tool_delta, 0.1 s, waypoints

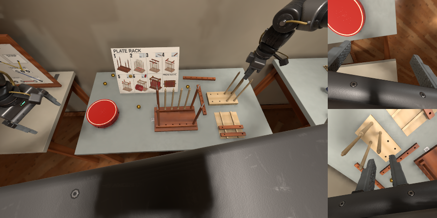R 426 512 481, -1 100 0, -47 0 -88, 26. L -439 439 210, 0 100 0, -33 0 -94, 110. Base. Head -11 61. Camera 1573, 0 88 48, 100 0 0

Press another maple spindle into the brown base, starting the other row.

R506494501500501499500 L500500500500500500500 B501500500
